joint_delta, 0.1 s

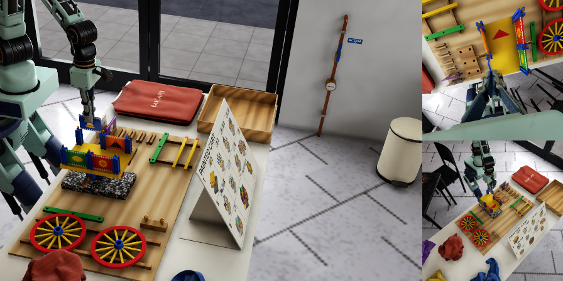R joints 33 9 6 116 -1 55 -26, 382 -185 235, 0 0 -100, -1 -100 0, 3. Torso joints 363. Base. Camera 955 -1403 1070, -12 81 -57, 98 19 7

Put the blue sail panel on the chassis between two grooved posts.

R504504500504505493488497 B500500500
